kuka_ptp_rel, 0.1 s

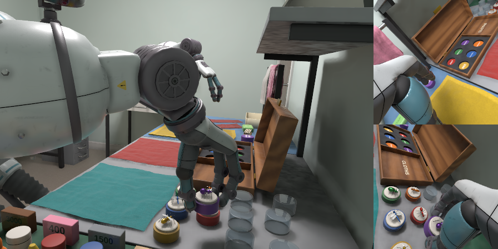R joints 80 78 -40 113 89 -60 -8, 676 -397 861, 0 1 -100, 79 61 0, 43, tips 21 24 153, 30 87 155, 6 88 155. L joints 101 77 -50 112 95 -70 -6, 678 375 967, 0 0 -100, -77 64 0, 119, tips 22 14 152, 30 -130 154, 6 -130 154. Torso joints 290. Camera 648 -844 1096, -3 98 -22, 100 5 6

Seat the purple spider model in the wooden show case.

R: PTP_REL {A1 1.45, A2 -1.57, A3 -1.13, A4 1.04, A5 -3.08, A6 -0.91, A7 4.56}
R: GRIP(27.6)
L: PTP_REL {A1 -0.05, A2 0.01, A3 -0.03, A4 0.01, A5 -0.02, A6 0.06, A7 -0.01}
